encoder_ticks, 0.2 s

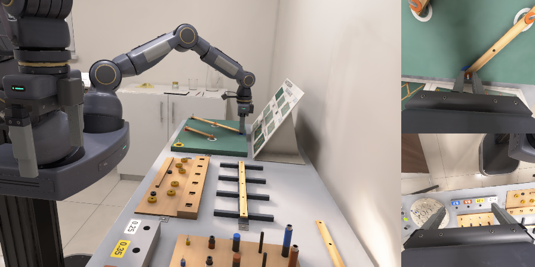R joints 16 -10 -15 113 -21 67 -25, 268 -420 255, 0 0 -100, 0 100 0, 110. L joints 24 54 -5 57 -16 60 -19, 568 466 47, 0 0 -100, -2 100 0, 17. Torso joints 530. Base. Camera 538 -801 430, -12 94 -31, 99 13 4
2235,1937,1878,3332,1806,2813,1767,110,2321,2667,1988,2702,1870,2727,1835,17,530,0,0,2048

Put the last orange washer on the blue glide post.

2235,1937,1878,3332,1806,2813,1767,110,2321,2668,1988,2701,1870,2728,1834,27,530,0,0,2048
